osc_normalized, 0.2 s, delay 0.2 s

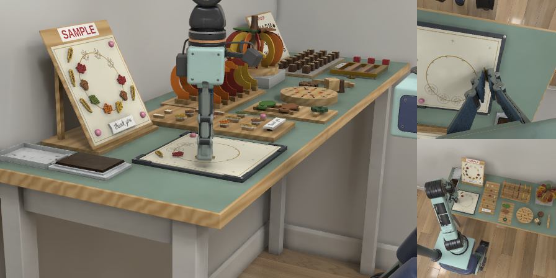R 413 180 43, 0 0 -100, -40 91 0, 9. Base. Camera -104 1221 401, 42 -86 -28, -90 -45 2

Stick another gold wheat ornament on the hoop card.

[0.000, 0.000, -0.037, 0.000, 0.000, 0.000, 0.91, 0.000, 0.000, 0.000]
